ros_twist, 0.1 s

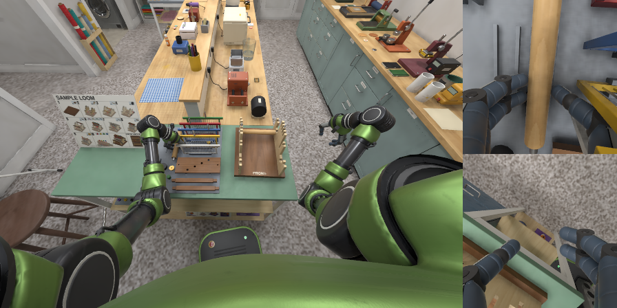R 477 -555 175, 14 -11 -98, -86 -50 -6, 46, tips 0 -32 146, 12 31 147, -12 31 147. L 655 219 30, 19 8 -98, -17 -98 -11, 27, tips 0 22 146, 12 -22 147, -12 -22 146. Base. Camera 102 -13 779, 51 -9 -85, -17 -99 0

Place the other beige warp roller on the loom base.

right_twist: {linear: {x: 0.000, y: 0.000, z: 0.000}, angular: {x: 0.00, y: 0.00, z: 0.00}}
right_gripper: {position: 0.047}
right_thumb: {thumb_x: 0.000, thumb_y: 0.000, thumb_z: 0.000}
right_index: {index_x: 0.000, index_y: 0.000, index_z: 0.000}
right_middle: {middle_x: 0.000, middle_y: 0.000, middle_z: 0.000}
left_twist: {linear: {x: 0.000, y: 0.000, z: 0.000}, angular: {x: 0.00, y: 0.00, z: 0.00}}
left_gripper: {position: 0.010}
left_thumb: {thumb_x: 0.000, thumb_y: -0.042, thumb_z: -0.023}
left_index: {index_x: 0.000, index_y: 0.028, index_z: -0.017}
left_middle: {middle_x: 0.000, middle_y: 0.033, middle_z: -0.013}
cmd_vel: {linear: {x: 0.000, y: 0.000}, angular: {z: 0.00}}
